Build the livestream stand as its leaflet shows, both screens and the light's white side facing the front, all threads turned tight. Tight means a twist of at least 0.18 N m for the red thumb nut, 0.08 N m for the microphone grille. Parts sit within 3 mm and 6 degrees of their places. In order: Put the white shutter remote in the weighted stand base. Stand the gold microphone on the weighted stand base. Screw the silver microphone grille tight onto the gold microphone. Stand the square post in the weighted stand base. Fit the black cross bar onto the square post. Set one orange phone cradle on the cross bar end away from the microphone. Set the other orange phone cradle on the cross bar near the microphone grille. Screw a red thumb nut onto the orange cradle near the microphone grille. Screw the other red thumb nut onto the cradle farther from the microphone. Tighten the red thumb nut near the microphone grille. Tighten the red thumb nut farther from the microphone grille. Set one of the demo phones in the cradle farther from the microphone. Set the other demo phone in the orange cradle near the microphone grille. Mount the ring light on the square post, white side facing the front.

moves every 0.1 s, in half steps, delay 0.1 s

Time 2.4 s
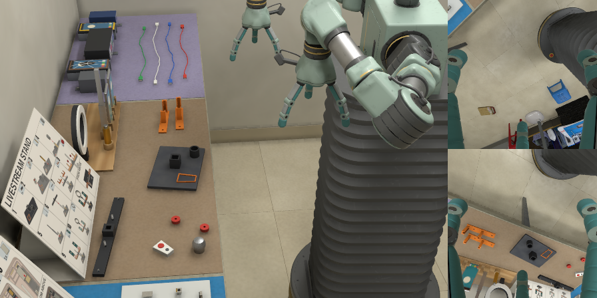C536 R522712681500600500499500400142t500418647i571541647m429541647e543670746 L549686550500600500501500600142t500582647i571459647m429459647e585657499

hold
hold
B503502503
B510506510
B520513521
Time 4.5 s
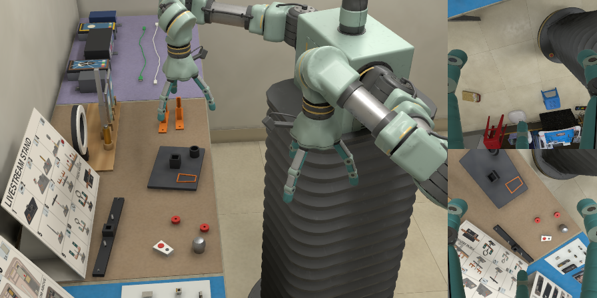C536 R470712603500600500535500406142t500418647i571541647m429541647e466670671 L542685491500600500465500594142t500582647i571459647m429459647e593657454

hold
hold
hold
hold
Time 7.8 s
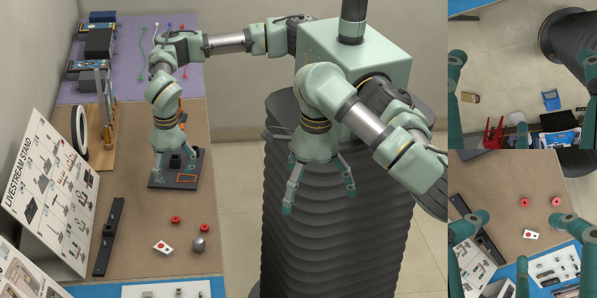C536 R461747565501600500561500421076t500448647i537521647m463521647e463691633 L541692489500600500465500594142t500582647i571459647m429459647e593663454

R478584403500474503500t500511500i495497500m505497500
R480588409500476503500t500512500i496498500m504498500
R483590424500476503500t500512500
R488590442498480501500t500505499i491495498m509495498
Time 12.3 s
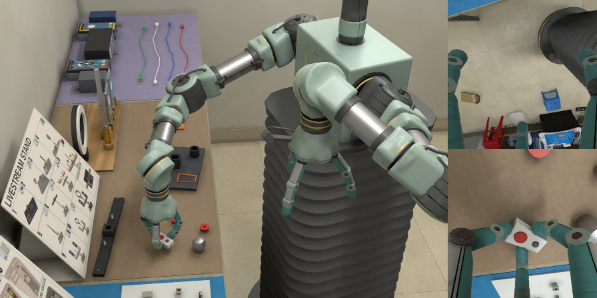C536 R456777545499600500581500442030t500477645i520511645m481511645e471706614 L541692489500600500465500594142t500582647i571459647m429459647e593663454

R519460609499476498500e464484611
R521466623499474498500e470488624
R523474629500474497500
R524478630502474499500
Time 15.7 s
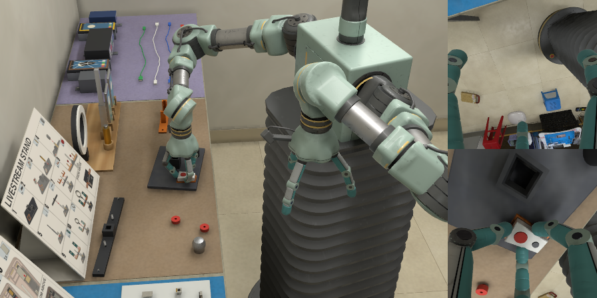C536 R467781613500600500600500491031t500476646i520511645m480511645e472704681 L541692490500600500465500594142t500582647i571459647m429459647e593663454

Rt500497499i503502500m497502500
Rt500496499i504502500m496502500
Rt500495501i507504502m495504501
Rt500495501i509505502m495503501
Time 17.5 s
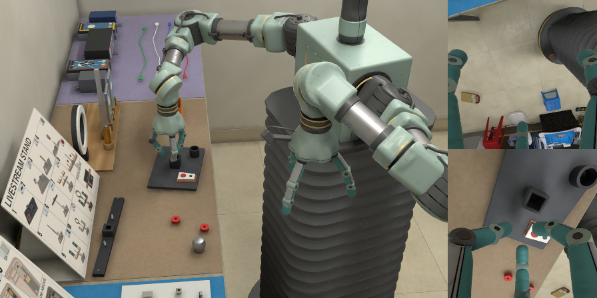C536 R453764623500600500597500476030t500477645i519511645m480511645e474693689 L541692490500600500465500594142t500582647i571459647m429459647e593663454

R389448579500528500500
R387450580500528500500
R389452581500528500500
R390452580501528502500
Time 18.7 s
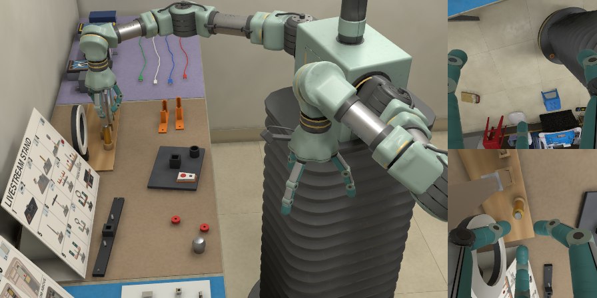C536 R402751657501600500577499437035t500474646i522512646m478513646e469685680 L541692490500600500465500594142t500582647i571459647m429459647e593663454

hold
hold
hold
hold
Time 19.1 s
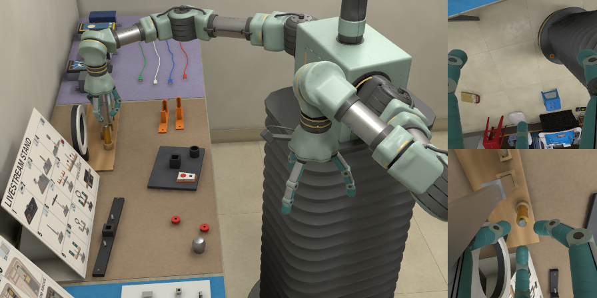C536 R402754657500600500577500436035t500474646i522512646m478513646e469687680 L541692490500600500465500594142t500582647i571459647m429459647e593663454

hold
hold
hold
R503498498
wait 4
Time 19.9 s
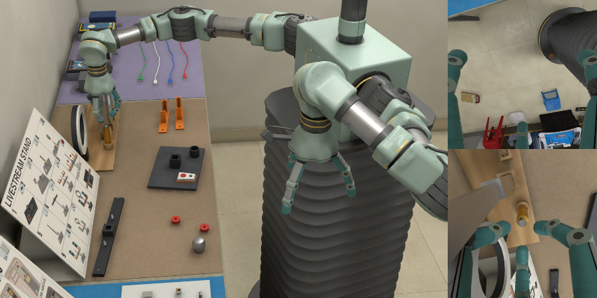C536 R402754657500600500577500436035t500474646i522512646m478513646e469687680 L541692490500600500465500594142t500582647i571459647m429459647e593663454

R502508499
R502522499
R502538499
R502546499
R502550499
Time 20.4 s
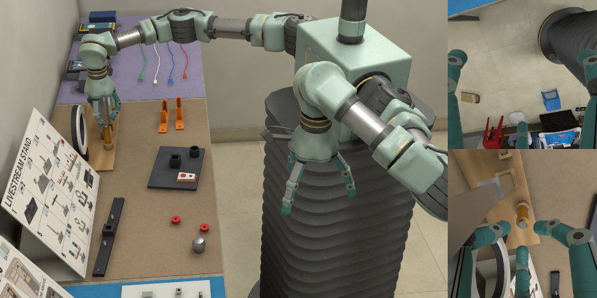C536 R402758657500600500576500436035t500474646i522512646m478513646e468690679 L541692490500600500465500594142t500582647i571459647m429459647e593663454

R503548500
R503540500
R503530500
R503518500
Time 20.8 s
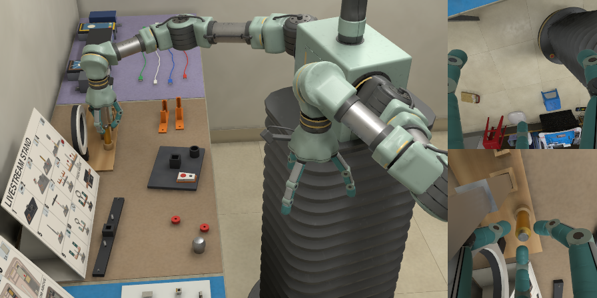C536 R402766657500600500577500436035t500474646i522512646m478513646e468694677 L541692490500600500465500594142t500582647i571459647m429459647e593663454

hold
hold
hold
Rt500503500i497499500m503499500
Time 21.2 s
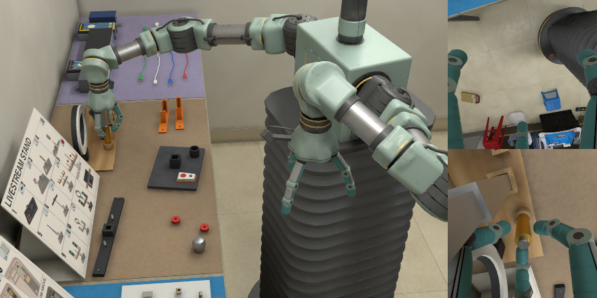C536 R402768657500600500577500436035t500474646i522512646m478513646e468695677 L541692490500600500465500594142t500582647i571459647m429459647e593663454

Rt500510500i491495500m509495500
Rt500507497i491495496m509495496
Rt500501500i499499500m501499500
Rt500501501i502501501m502499501
Rt500510497i489493495m511494495
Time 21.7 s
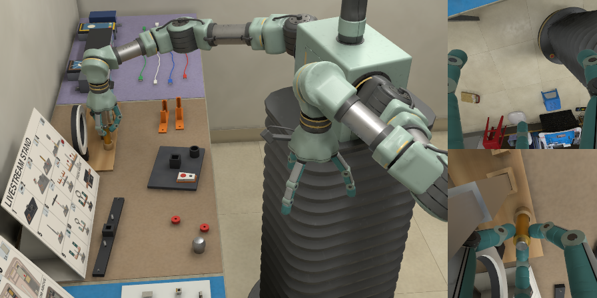C536 R402768657500600500577500436022t500480645i516509645m484509645e468695677 L541692490500600500465500594142t500582647i571459647m429459647e593663454

Rt500522489i473485483m526485483
Rt500529481i464479470m534480470
Ri466480471m533481472
Rm532482473
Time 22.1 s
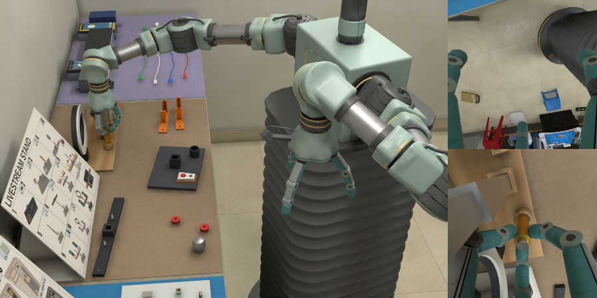C536 R402768657500600500577500436015t500484645i514508645m487507644e468695677 L541692490500600500465500594142t500582647i571459647m429459647e593663454

hold
hold
R503480500
R504464499
R504446499
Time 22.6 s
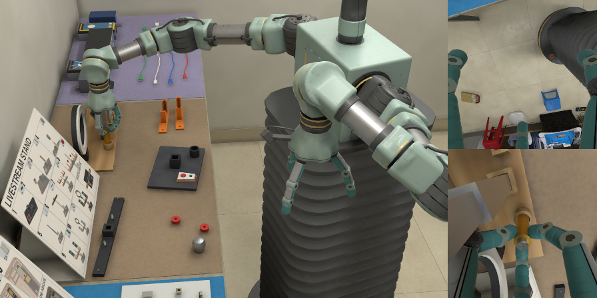C536 R402767657500600500577500436015t500484645i514508645m487507644e468694677 L541692490500600500465500594142t500582647i571459647m429459647e593663454

R510438500
R529434496
R556434492
R589444484500498500500
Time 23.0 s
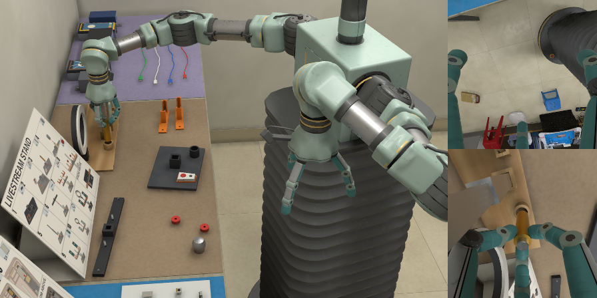C536 R404758656500600500577500436015t500484645i514509645m487507644e470688683 L541692490500600500465500594142t500582647i571459647m429459647e593663454

R615454479499496498500
R633468477499494498500
R639476475
R642480473500496500500i467479471m532483473
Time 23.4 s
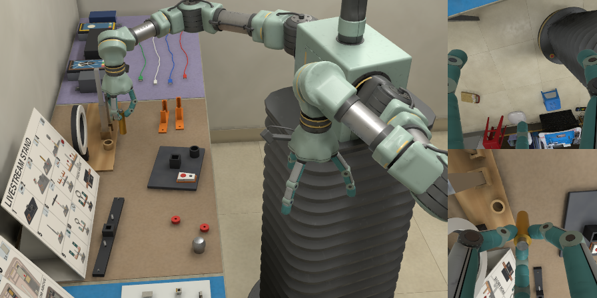C536 R421751653500600500578500437015t500484645i513509645m487507644e479685698 L541692490500600500465500594142t500582647i571459647m429459647e593663454

R642484473499496498500
R642484473499496498500
R641486474499496498500
R641490474499496498500e530496532
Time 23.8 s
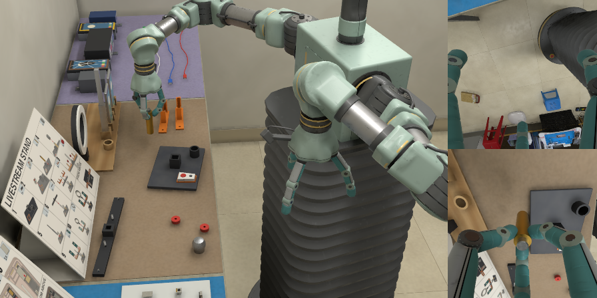C536 R444749649499600500579501439015t500484645i514508645m487507644e486685707 L541692490500600500465500594142t500582647i571459647m429459647e593663454

R639496475499494498500
R627514476
R611530480499496498500
R576546486
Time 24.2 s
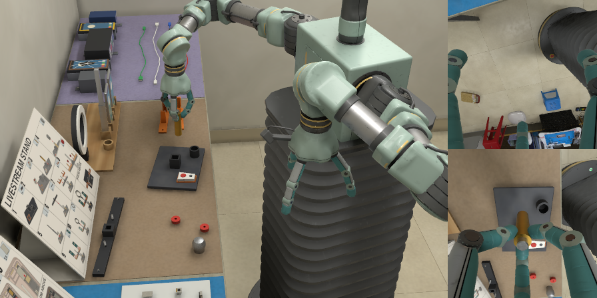C536 R466749645499600500581501441015t500484645i514508645m487507644e490686711 L541692490500600500465500594142t500582647i571459647m429459647e593663454

R543550494500498500500
R518538497
hold
R503506500i468478471
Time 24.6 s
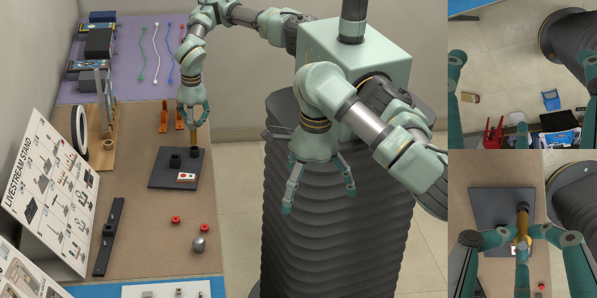C536 R473757643499600500581500442015t500484645i514508645m487507644e490689711 L541692490500600500465500594142t500582647i571459647m429459647e593663454

hold
hold
hold
R501500502
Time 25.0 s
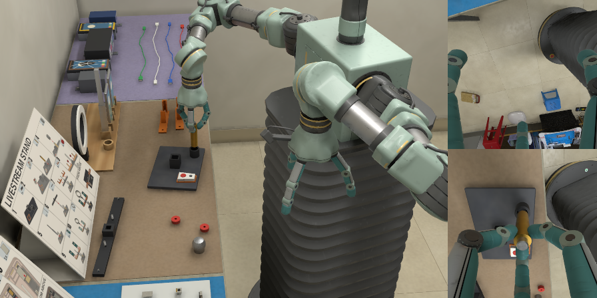C536 R473757643499600500581500442015t500484645i514508645m488507644e490689711 L541692490500600500465500594142t500582647i571459647m429459647e593663454

R501502502
R500506500
R500508500
R502512499
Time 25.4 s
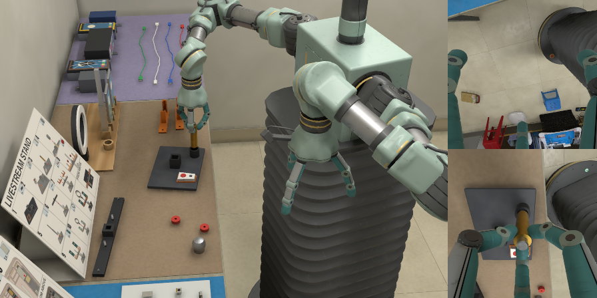C536 R473759644499600500581500442015t500484645i514508645m488507644e490689711 L541692490500600500465500594142t500582647i571459647m429459647e593663454

R503516500
R503520500
R503524500
R502524499
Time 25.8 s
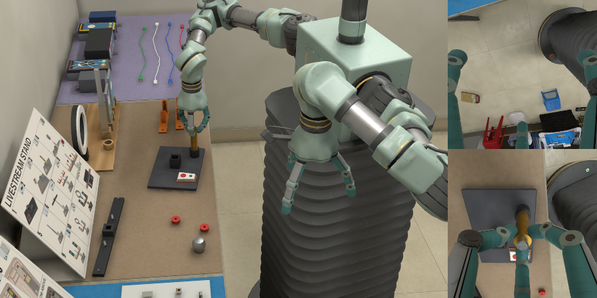C536 R473762643500600500581500442015t500484645i514508645m488507644e490691711 L541692490500600500465500594142t500582647i571459647m429459647e593663454

R502524499
R502522499
R500518500
hold
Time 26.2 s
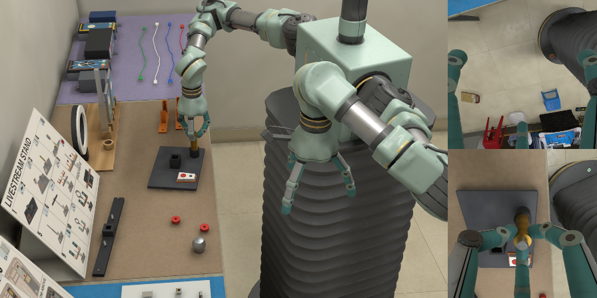C536 R473766643500600500581500442015t500484645i514508645m488507644e490693710 L541692490500600500465500594142t500582647i571459647m429459647e593663454

R501504502500500500500
Ri467478470m532484474
hold
hold
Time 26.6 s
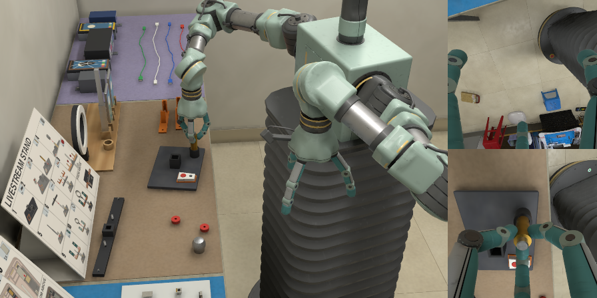C536 R473767643500600500581500442016t500484645i514508645m487507645e490693710 L541692490500600500465500594142t500582647i571459647m429459647e593663454

Rt500515492i481487488m518491489
Rt500499500i499500500m500499500
Rt500499500i501501500m499501500
Rt500498500i502501500m498501500
Rt500497500i502501500m498502500
Rt500494500i505502500m495503500
Rt500494501i505503501m494504501
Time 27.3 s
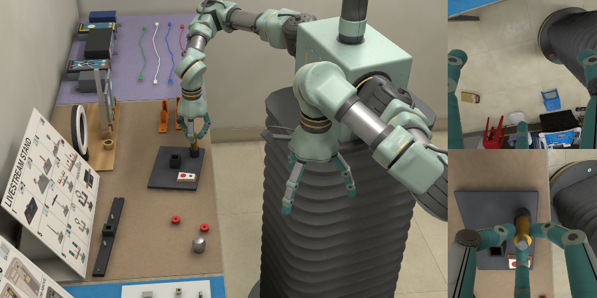C536 R473767643500600500581500442023t500480645i517510646m484509645e490693710 L541692490500600500465500594142t500582647i571459647m429459647e593663454

hold
Rt500498501i503502501m496502501
hold
Rt500499500
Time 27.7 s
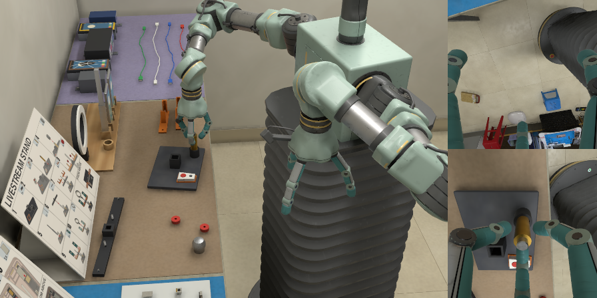C536 R473767643500600500581500442035t500474646i522513647m478513646e490693710 L541692490500600500465500594142t500582647i571459647m429459647e593663454

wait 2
R502482499
R502466499t500495500i504502500m496503500
R502448499500498500500t500492500i507504500m493505500
R503442498500494500500
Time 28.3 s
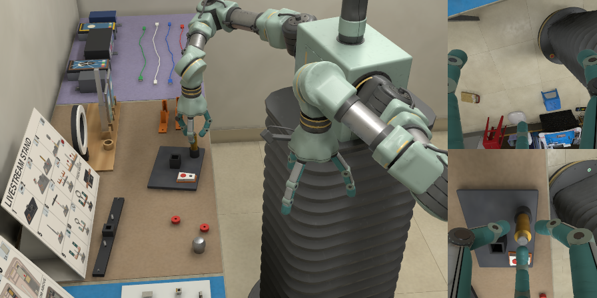C536 R473763643500600500581500442043t500470646i525515647m475515646e490692711 L541692490500600500465500594142t500582647i571459647m429459647e593663454

R503438480500482500500
R505442462500470500500e468472472
R508454438500460500500
R507470424502454499500
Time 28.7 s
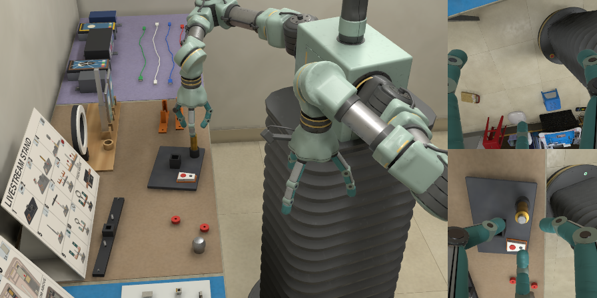C536 R473754638499600500589500454052t500466646i529517647m471517646e486688707 L541692490500600500465500594142t500582647i571459647m429459647e593663454

R509482413502452499500
R508492408500452500500
R508498408500452500500
R508500408500452500500
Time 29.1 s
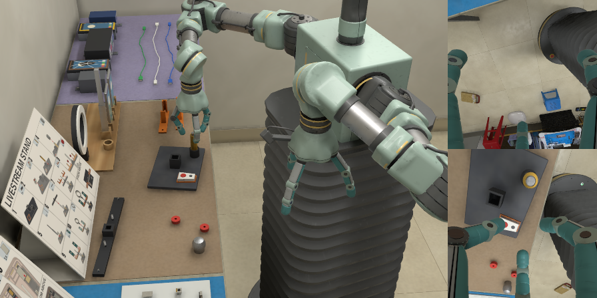C536 R475752623500600500598500479052t500466646i529517647m471517646e476687693 L541692490500600500465500594142t500582647i571459647m429459647e593663454

R508502408500450500500
R508502408500450500500
R508504408497452500500
R508504408497452500500
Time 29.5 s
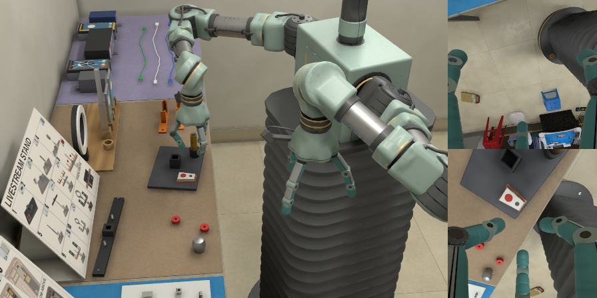C536 R476753608500600501600500507052t500466646i529517647m471517646e468687677 L541692490500600500465500594142t500582647i571459647m429459647e593663454

R510504410498452501500
R508504411500452500500
R508502411500452500500
R507504409500450500500
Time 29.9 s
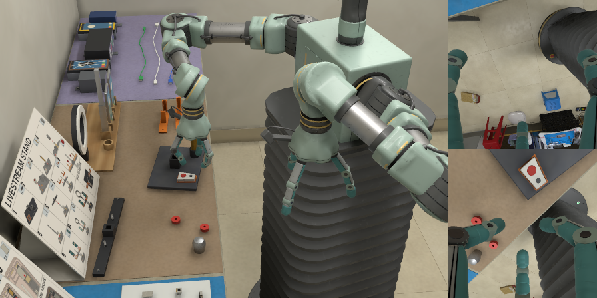C536 R477754593500600500594500534052t500466646i529517647m471517646e463687661 L541692490500600500465500594142t500582647i571459647m429459647e593663454

R508502408498450501500
R508504408498450501500
R510502410498452501500
R508504411500452500500
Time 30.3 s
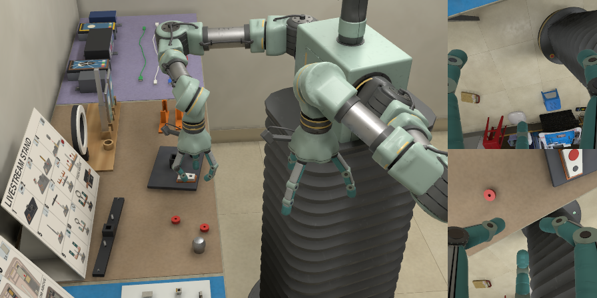C536 R478755578500600500581500559052t500466646i529517647m471517646e462686645 L541692489500600500465500594142t500582647i571459647m429459647e593663454

R508504411500452500500
R508504411499452498500
R508504411497452500500
R508506411498452501500
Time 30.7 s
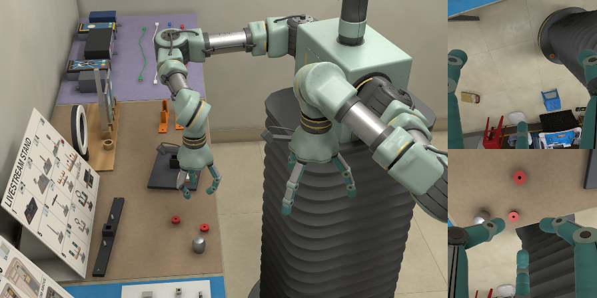C536 R479756562501600501562499579052t500466646i529517647m471517646e463685630 L541692489500600500465500594142t500582647i571459647m429459647e593663454

R508510411498450501500
R508516414500450500500
R507530419498452501500
R507542431498454501500
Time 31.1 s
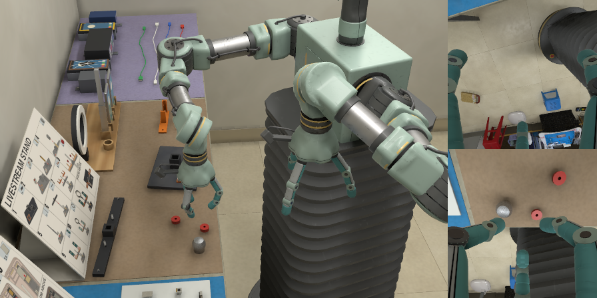C536 R480759548500600501537499593052t500466646i529517647m471517646e467685615 L541692489500600500465500594142t500582647i571459647m429459647e593663454

R505552452498460501500
R503552476500470500500
R501538492500482500500
hold
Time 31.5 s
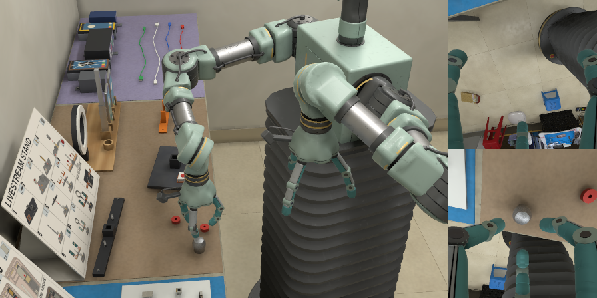C536 R481767541500600501519499598052t500466646i529517647m471517646e470690609 L541692489500600500465500594142t500582647i571459647m429459647e593663454

R501506502
hold
hold
hold
hold
